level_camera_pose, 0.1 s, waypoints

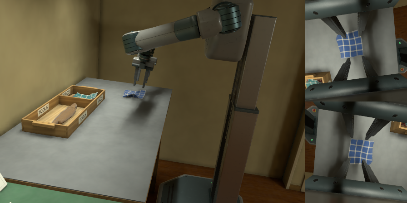R -19 505 1811, -14 98 -11, -98 -12 14, 46. L -32 506 1707, -10 99 13, 98 12 -13, 46. Base. Camera 604, 3 34 94, 99 -10 0
R495626703486598489402488514046 L492626677490599513598512487046 B500500500

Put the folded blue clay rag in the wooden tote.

R501629706488599489402489514046 L497629681491599514599511487046
